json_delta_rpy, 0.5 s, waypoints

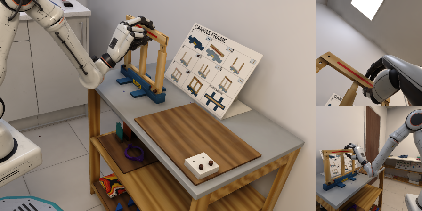R 699 -125 272, 94 -33 3, -3 1 100, 27, tips 21 42 176, 33 90 178, 9 91 178, -14 61 80, -31 60 72. Base. Camera -251 -862 671, 70 48 -52, 61 -79 10

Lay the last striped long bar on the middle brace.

{"arm": {"position": {"x": 0.1, "y": -0.5, "z": -4.4}, "grip": 0.10, "thumb": {"thumb_x": 3.6, "thumb_y": 37.0, "thumb_z": -14.0}, "index": {"index_x": -2.8, "index_y": -18.7, "index_z": -6.2}, "middle": {"middle_x": -0.9, "middle_y": -18.9, "middle_z": -7.4}, "ring": {"ring_x": -0.3, "ring_y": -0.3, "ring_z": -0.6}, "little": {"little_x": 1.1, "little_y": -1.0, "little_z": 0.6}}, "base": {"forward": 0.0, "left": 0.2, "turn_left": 0.0}}
